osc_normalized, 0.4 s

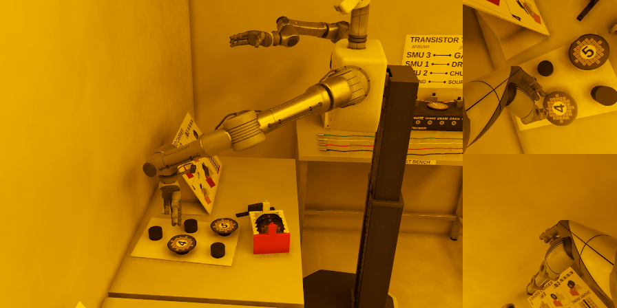R 502 -245 1420, 37 93 -8, 93 -37 4, 104, tips 9 -10 133, 25 112 135, 7 113 135, -11 113 131. L 621 433 945, -19 59 -78, -24 75 62, 27, tips 15 -29 134, 26 -72 135, 7 -72 135, -11 -43 71. Base. Camera 155 1704 1859, 19 -88 -44, -98 -20 -1

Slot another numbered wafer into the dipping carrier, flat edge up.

[0.000, 0.000, 0.000, 0.000, 0.000, 0.000, -1.00, 0.000, 0.000, 0.000, 0.000, 0.000, 0.000, 0.000, 0.000, 0.000, 0.000, 0.000, 0.000, -0.003, -0.019, -0.175, 0.002, 0.002, -0.014, 0.47, 0.000, 0.000, 0.000, 0.000, 0.000, 0.000, 0.000, 0.000, 0.000, 0.000, 0.000, 0.000, 0.000, 0.000, 0.000]
